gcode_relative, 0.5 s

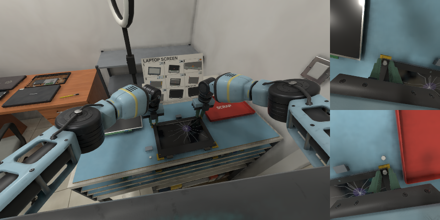R 579 -290 36, 0 0 -100, 8 -100 0, 21. L 558 -11 35, 0 1 -100, 8 -100 -1, 21. Base. Head -8 45. Camera 103 -11 588, 70 -10 -71, -14 -99 0

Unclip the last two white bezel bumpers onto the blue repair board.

T1 G91 G1 X0.1 Y-0.1 Z-2.9 A0.0 B0.0 C0.0 S0.0
T2 G91 G1 X0.0 Y0.1 Z-3.7 A0.0 B0.0 C0.0 S0.0
